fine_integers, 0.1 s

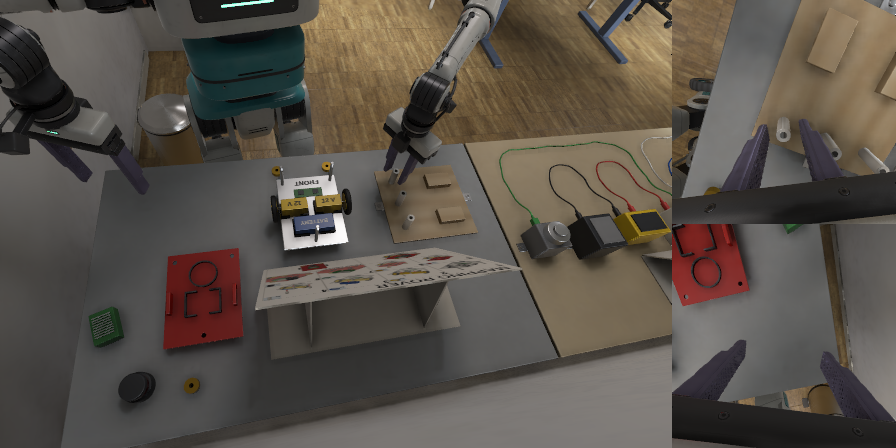R 340 -330 183, 0 0 -100, -54 -84 0, 102. L 410 280 49, 0 0 -100, 95 32 0, 41. Base. Camera 813 -123 736, -40 25 -88, 37 93 10
34007,-32970,18314,-30142,8790,-46,10153,41001,27996,4883,-18263,-25524,-33,4146,0,0,0

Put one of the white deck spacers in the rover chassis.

33999,-32964,18314,-30141,8788,-45,10153,40998,28020,4748,-18271,-25533,-42,146,-1,0,4
